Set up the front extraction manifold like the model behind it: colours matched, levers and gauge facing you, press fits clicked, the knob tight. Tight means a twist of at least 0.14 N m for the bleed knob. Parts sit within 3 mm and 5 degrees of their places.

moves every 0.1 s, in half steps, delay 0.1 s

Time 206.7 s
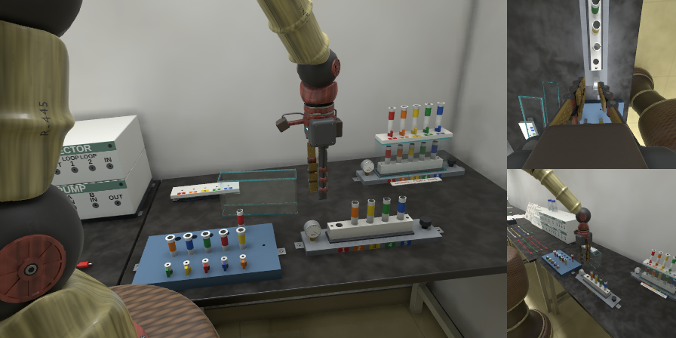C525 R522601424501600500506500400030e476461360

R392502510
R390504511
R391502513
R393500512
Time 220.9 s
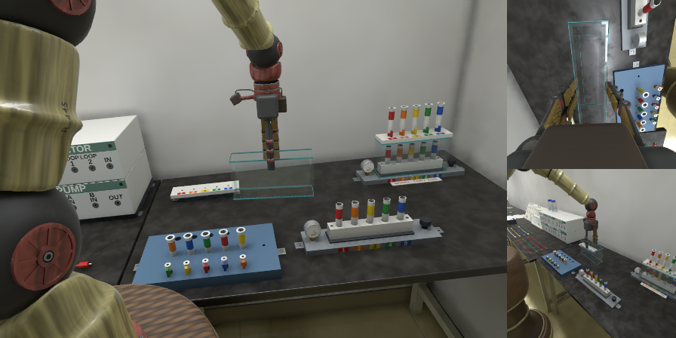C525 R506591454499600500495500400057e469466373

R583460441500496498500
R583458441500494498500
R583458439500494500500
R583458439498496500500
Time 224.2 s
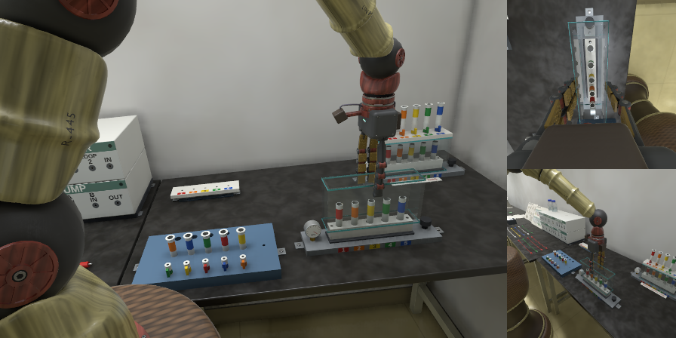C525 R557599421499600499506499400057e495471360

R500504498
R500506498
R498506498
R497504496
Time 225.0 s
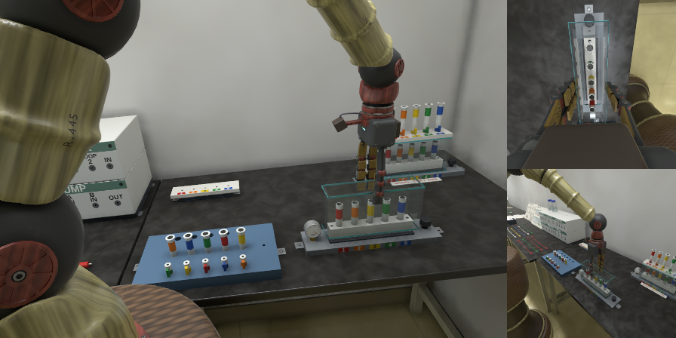C525 R558604421499600499506499400057e496473362

R498504498
R498504498
R499504496
R499506496
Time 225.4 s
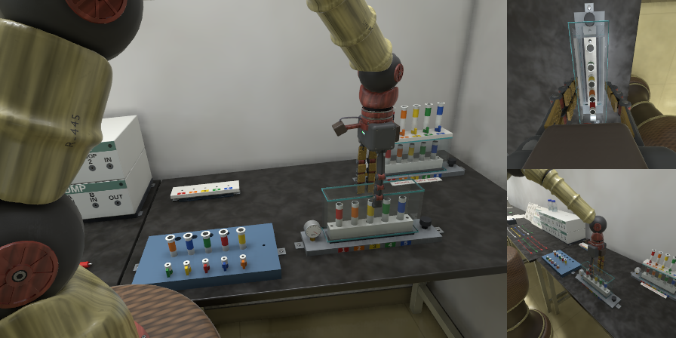C525 R558606421499600499506499400057e496474362

R499506496
R498506498
R498502498
hold
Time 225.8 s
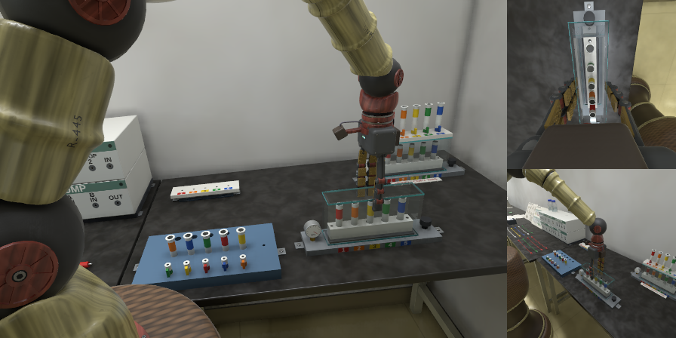C525 R558608421499600499506499400057e497475363

hold
R499500496500500500510
hold
hold
hold
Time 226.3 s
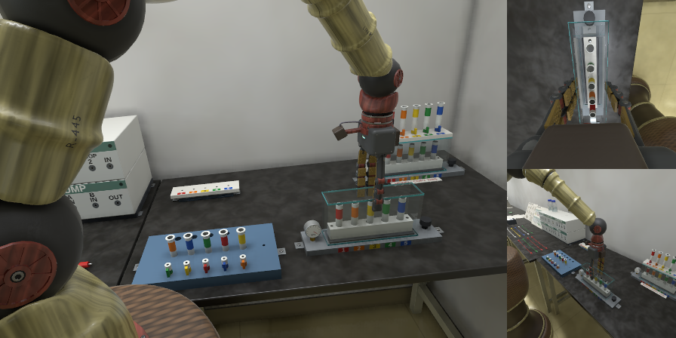C525 R558608421499600499506499400058e497476363

hold
hold
hold
hold
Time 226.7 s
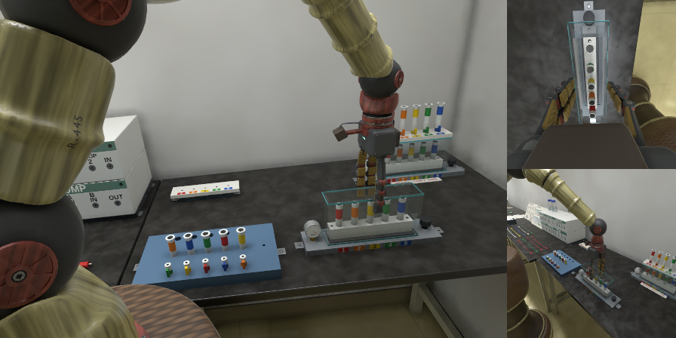C525 R558608421499600499506499400067e497476363

R498496498
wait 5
R499480496
R498462498
R496436499
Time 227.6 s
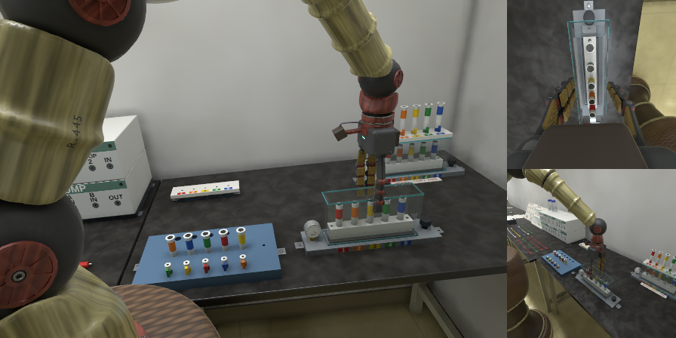C525 R558606421499600499506499400067e496474362

R488420502
R474424515
R456446526500500500505
R435480537
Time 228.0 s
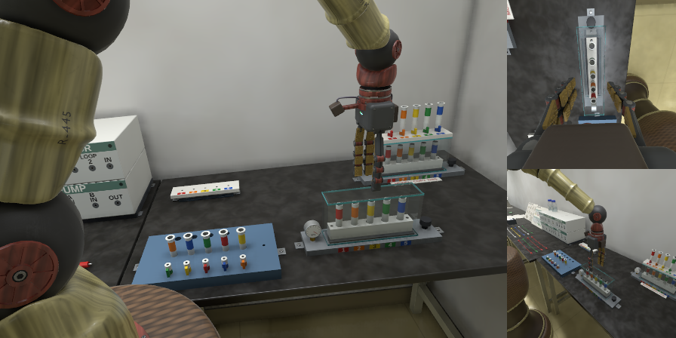C525 R554592423499600500506500400067e490466360

R421502550
R412516554
R412516554
R411516552
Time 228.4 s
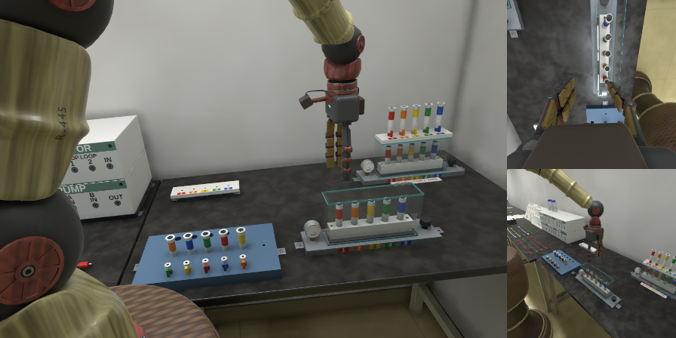C525 R537593434500600499506499400072e482466366

R412516554
R410518554
R410520554
R412520554
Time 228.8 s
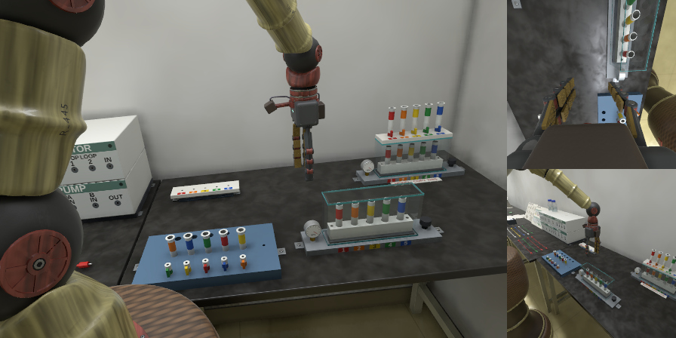C525 R517597446500600499506499400072e474468373

R412518554
R412516554
R412518554
R412518554
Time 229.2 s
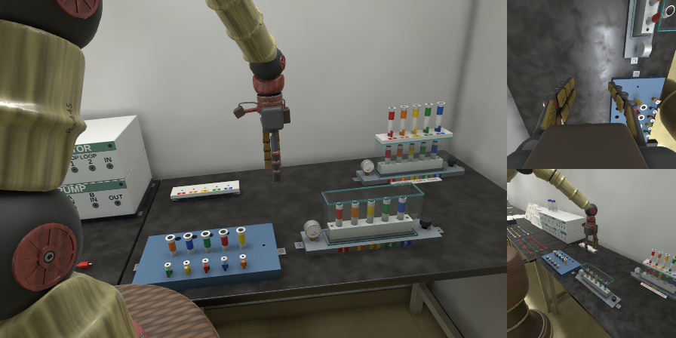C525 R498602459500600499506499400072e466472380

R410518554502502500500
R410518554
R412518556
R414518555
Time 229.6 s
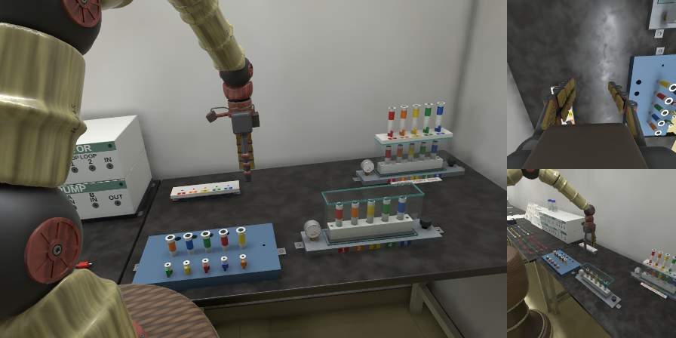C525 R479607471501600498505498400072e457478389

R412518554
R411518552
R413516551
R421516548
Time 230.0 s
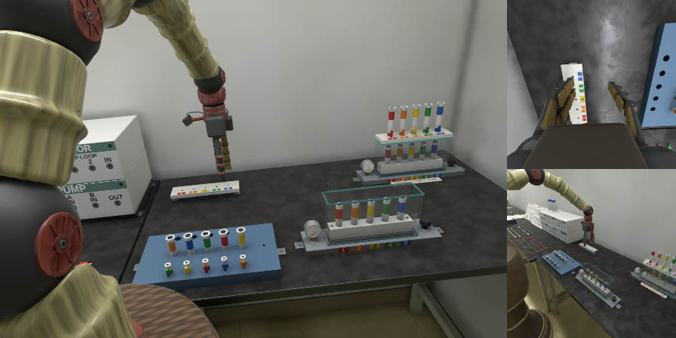C525 R460612483501600498505498400072e447486397

R432520540
R452530528
R474536517
R489532504
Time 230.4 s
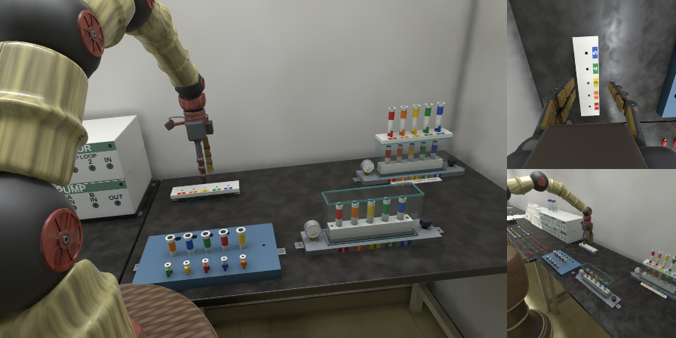C525 R447618491501600498506498400072e442494402

R498520498
R499506496
hold
hold
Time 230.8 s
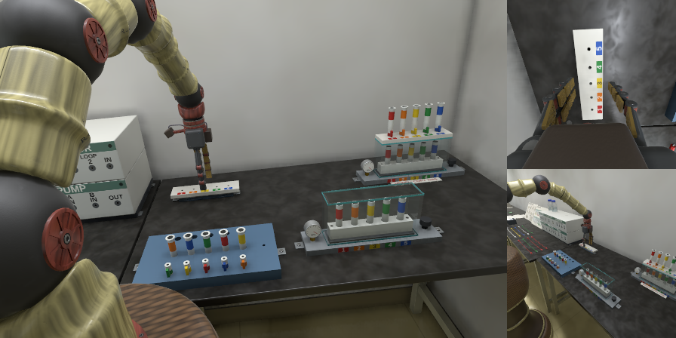C525 R446623491500600499506499400072e442496403

hold
hold
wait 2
R500512500
R500526502
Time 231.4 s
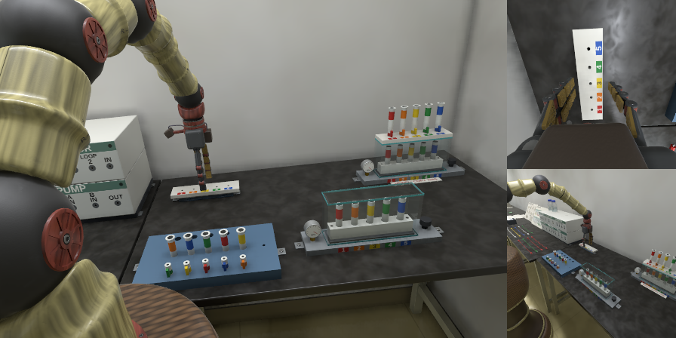C525 R446623492500600499506499400072e442497403

R500530500
R500518500502498500500
R499508496
hold
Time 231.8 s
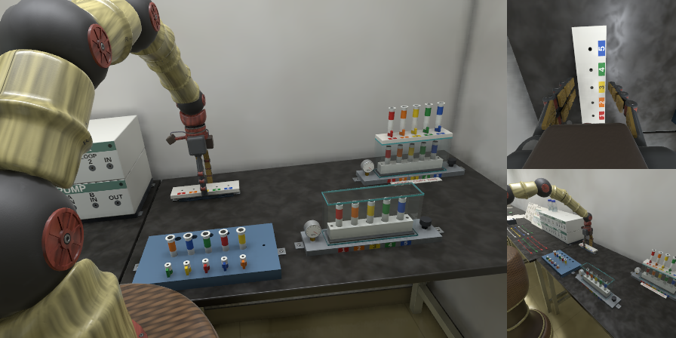C525 R447629492500600499506499400072e442500405

hold
R498496498500500500473
hold
R500496498
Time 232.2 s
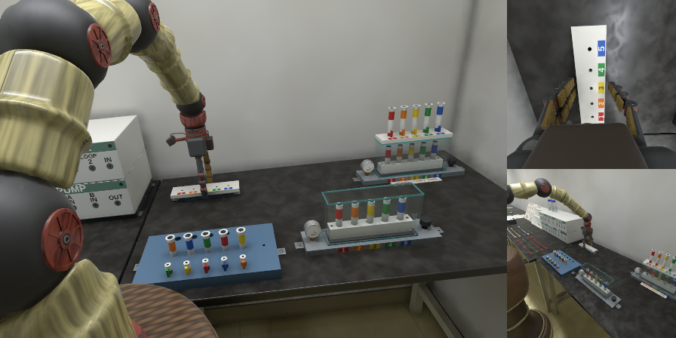C525 R446629492500600499506499400072e442500405

hold
hold
hold
hold
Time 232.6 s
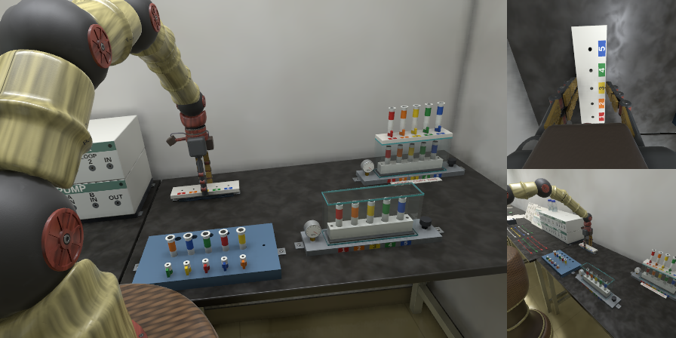C525 R447629492500600499506499400058e442500405

hold
hold
hold
R499480496
R501462496
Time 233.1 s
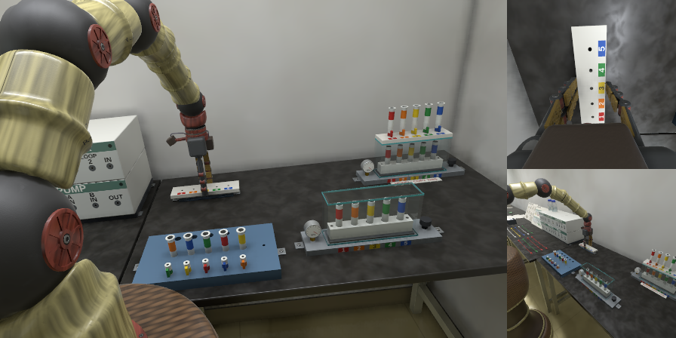C525 R447629492500600499506499400057e442499404

R514440487
R532432474
R558442458
R578458446
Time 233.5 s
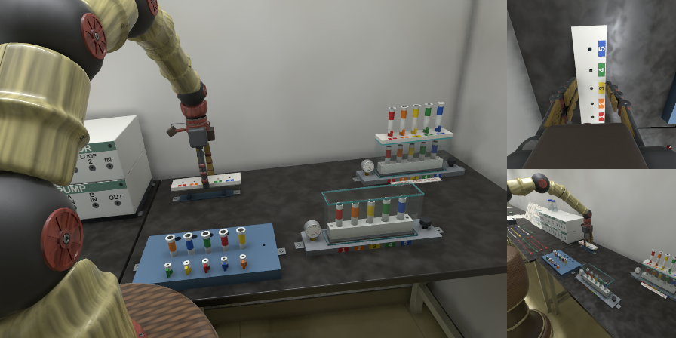C525 R451618489500600500507500400057e446489399

R587470440
R589468440
R589470438
R589468438
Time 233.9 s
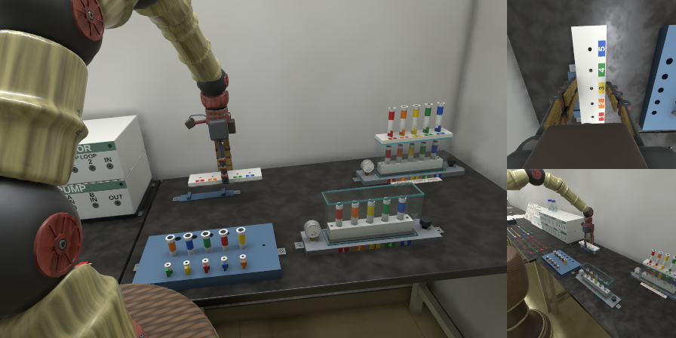C525 R471611476500600500506500400057e455480390

R589468438
R589468438
R589470438
R589468438
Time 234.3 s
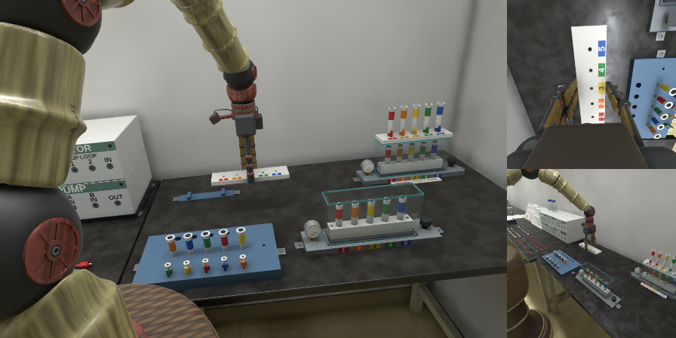C525 R490606464500600500506500400057e465473382

R589468440
R589468438
R587468438
R587468438
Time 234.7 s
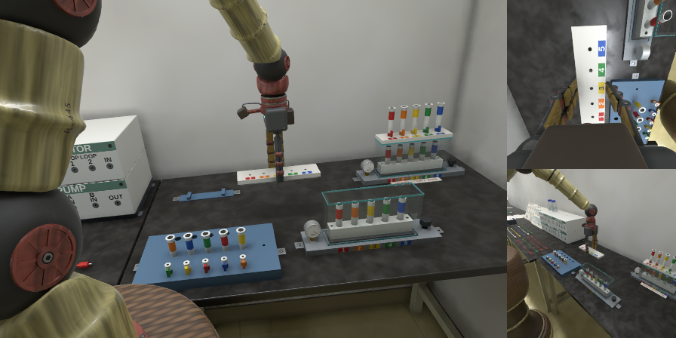C525 R510600451499600500506500400057e473468373

R589468440
R589470440
R589470440
R589468438
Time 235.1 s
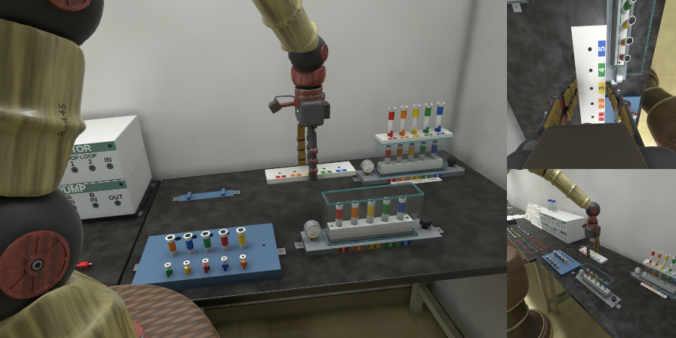C525 R530594438499600500506500400057e481466365

R587468438
R585470441
R576482446
R563498455
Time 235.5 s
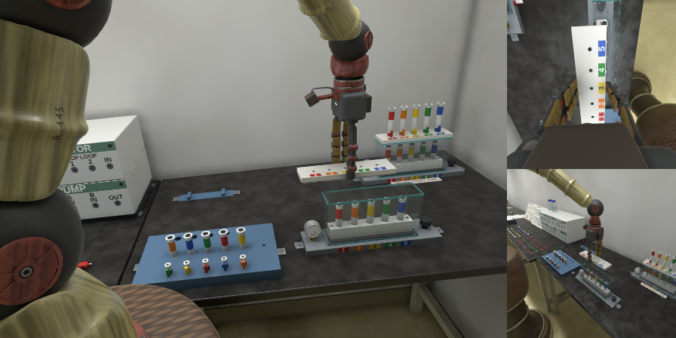C525 R549589426499600500506500400057e488465359

R542522471
R523538482
R509536490
R501520496
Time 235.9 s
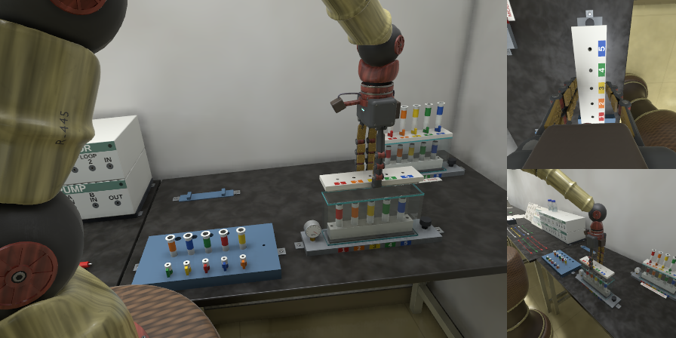C525 R557595421499600499506499400057e493469359

R498506498502500500500
hold
hold
hold
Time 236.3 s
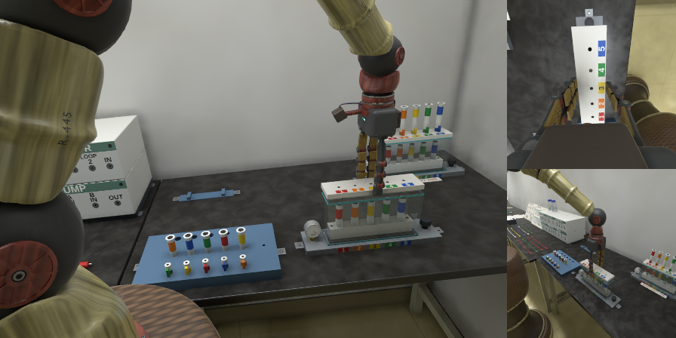C525 R557597421499600500506500400057e494470359

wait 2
R500498498
R502500500
R502502500500500498500
R502500500
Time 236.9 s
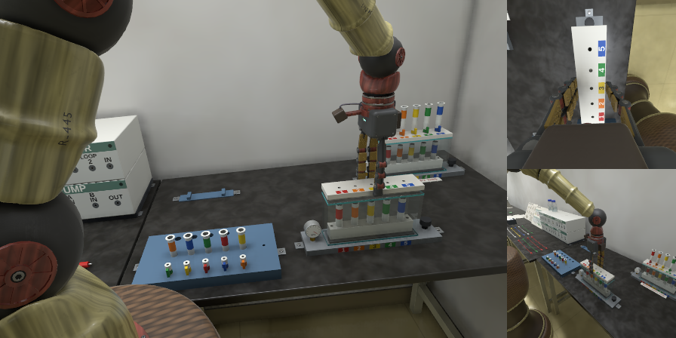C525 R558598421499600500506500400057e494470360

R500500498
R497500496
R497502496
R500504498
